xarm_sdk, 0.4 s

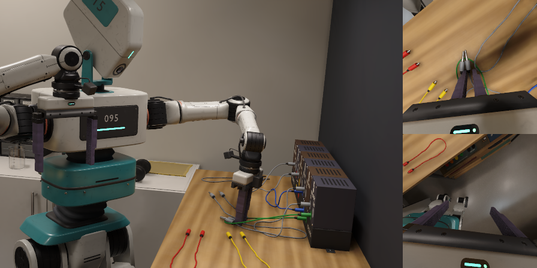R 279 -220 244, 0 0 -100, 0 -100 0, 128. L 398 331 14, -9 -2 -100, -26 96 0, 17. Base. Camera 1340 -817 552, -69 70 -18, 70 71 6
right.set_servo_cartesian([279.5, -220.4, 244.0, -180.0, 0.0, 0.0])
right.set_gripper_position(850)
left.set_servo_cartesian([398.4, 331.0, 13.6, 179.8, -5.1, -164.8])
left.set_gripper_position(111)
base.move(0.0, 0.0, 0.0)

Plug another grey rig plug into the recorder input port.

left.set_servo_cartesian([398.4, 331.0, 13.5, 179.8, -5.2, -164.8])
left.set_gripper_position(0)
base.move(-0.1, -0.1, 0.0)
